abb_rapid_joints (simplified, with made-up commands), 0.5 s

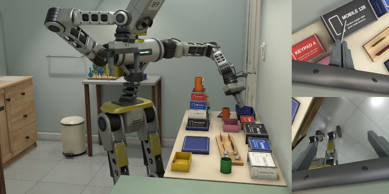R joints -19 125 36 112 -55 88 -142, 362 -293 375, 0 0 -100, 0 -100 0, 110. L joints 73 79 -91 116 54 -51 49, 465 352 143, 55 -1 -84, -2 -100 0, 1. Torso joints 462. Base. Camera 1486 -1078 577, -76 61 -22, 62 78 -2
T_ROB_R: MoveAbsJ [-19.3,125.3,35.9,111.8,-54.9,88.2,-141.7], v10, fine, tool0;
T_ROB_R: g_MoveTo 110.0;
T_ROB_L: MoveAbsJ [72.9,79.3,-91.0,116.3,53.8,-51.0,48.9], v10, fine, tool0;
T_ROB_L: g_MoveTo 0.9;
Set_torso [461.8];
Set_base [0.0,0.0,0.0];

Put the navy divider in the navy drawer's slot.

T_ROB_L: MoveAbsJ [67.8,95.3,-91.4,119.3,47.6,-47.0,60.9], v300, fine, tool0;
T_ROB_L: g_MoveTo 0.0;
Set_base [-0.2,0.0,0.0];
